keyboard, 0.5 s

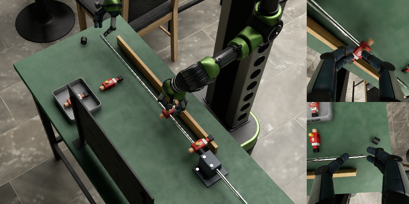R -207 1409 1363, -41 87 -28, -57 0 82, 42, tips 0 -30 145, 12 29 147, -12 29 147. L 82 1429 969, -1 100 0, -95 -1 30, 16, tips 0 17 145, 12 -17 146, -12 -16 146. Base. Camera 1530, 1 82 57, 100 -1 0

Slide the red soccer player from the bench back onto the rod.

L> a28 r22 w19 thumb 0 -1 0
